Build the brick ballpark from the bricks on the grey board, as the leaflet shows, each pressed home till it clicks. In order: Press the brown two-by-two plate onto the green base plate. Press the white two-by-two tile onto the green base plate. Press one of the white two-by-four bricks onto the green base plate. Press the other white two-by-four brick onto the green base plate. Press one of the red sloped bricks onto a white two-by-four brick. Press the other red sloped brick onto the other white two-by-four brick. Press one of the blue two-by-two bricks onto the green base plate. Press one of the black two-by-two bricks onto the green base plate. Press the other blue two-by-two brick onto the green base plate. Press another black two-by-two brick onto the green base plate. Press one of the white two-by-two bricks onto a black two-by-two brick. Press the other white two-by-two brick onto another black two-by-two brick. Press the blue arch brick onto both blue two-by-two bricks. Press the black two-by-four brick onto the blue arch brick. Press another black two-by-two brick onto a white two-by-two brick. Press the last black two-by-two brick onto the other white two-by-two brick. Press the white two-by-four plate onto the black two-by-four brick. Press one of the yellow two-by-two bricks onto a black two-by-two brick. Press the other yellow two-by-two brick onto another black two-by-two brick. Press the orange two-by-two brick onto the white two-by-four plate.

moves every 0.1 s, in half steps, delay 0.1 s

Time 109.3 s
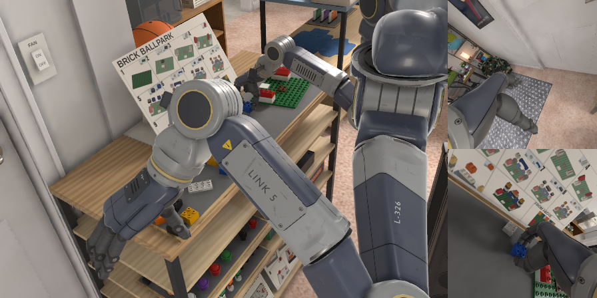C537 R499674541500600500421500561026t515524624i523566625m506565625r490540561l479539555e577652481 L455613349500600500595500530096t515512623i521394624m504394625r487393622l472396602e525604307

R555432535498490500500r500501497l500501498e500494539
R572450547500490500500e507494533
R582468555500490500500
R586482557500490498500t502524493m499489496r499501498l500501499
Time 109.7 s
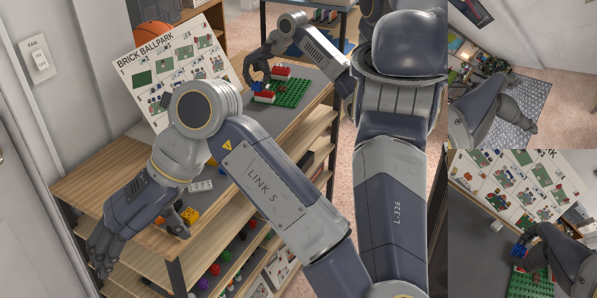C537 R510660549499600500417499555026t516524624i523566625m507565625r490541558l479540553e577651489 L455613349500600500595500530096t515512623i521394624m504394625r487393622l472396602e525604307

R586494557500490498500
R586504557498490500500
R584514557498490500500r500502499l500501499
R582526554500490500500
